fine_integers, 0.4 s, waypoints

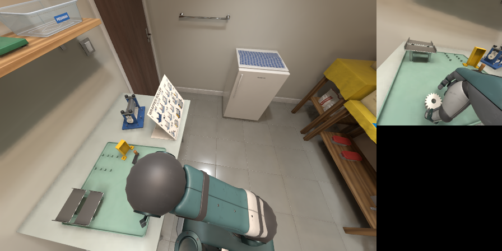R 13 447 41, -40 22 -89, 49 87 0, 38, tips 15 11 125, 15 83 126, 6 43 74. Base. Camera 12 188 804, 59 13 -80, 21 -98 0
1291,44732,4148,-6798,-25936,-1605,3760,1519,1075,12451,1531,8326,12570,648,4344,7435,0,0,0

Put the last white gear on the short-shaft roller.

1208,44811,2296,-6784,-25928,-1576,3786,1516,1087,12453,1533,8345,12571,651,4350,7373,-77,1,-9
